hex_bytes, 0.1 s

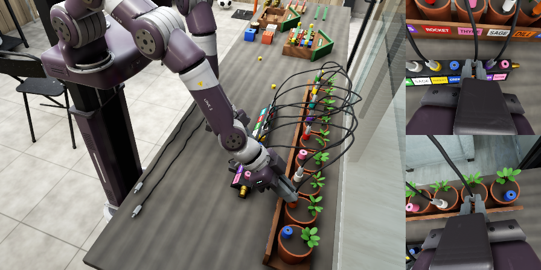R 219 611 425, 69 68 -26, -34 -2 -94, 13. L 159 669 645, 62 67 -41, -54 -1 -84, 13. Base. Camera 742, 0 69 73, 100 0 0

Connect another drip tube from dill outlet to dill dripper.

7E7800815802808804FFF7EC7FB8097FD810804FFF800800800
